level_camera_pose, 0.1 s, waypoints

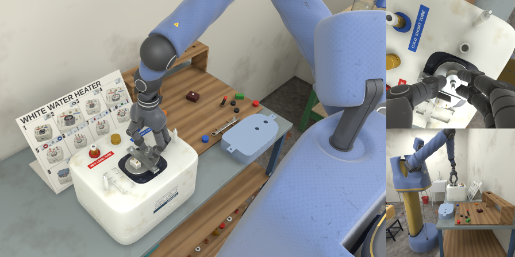R -86 857 783, -2 100 -2, 91 1 -41, 16, tips 0 -18 175, 15 20 176, -15 20 177. Base. Camera 1113, 5 70 71, 100 -7 0
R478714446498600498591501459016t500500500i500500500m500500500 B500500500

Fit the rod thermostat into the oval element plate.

R479718446499600498591501459001t500536480i500472488m500471487 B500499500
